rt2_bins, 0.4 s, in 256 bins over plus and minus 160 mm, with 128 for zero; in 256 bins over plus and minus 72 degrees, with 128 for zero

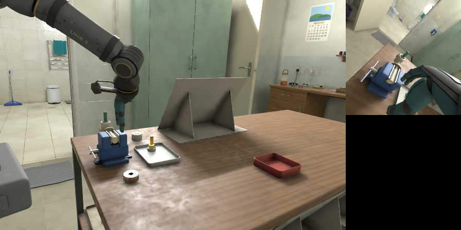R 428 -66 145, 0 -1 -100, 44 90 0, 57, tips 13 5 104, 19 74 106, 5 74 105. Base. Camera 92 -649 350, 66 71 -25, 74 -68 4

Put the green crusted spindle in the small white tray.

0 140 197 148 128 128 110 76 128 128 128 128 128 128 128 128 128 128 128 128
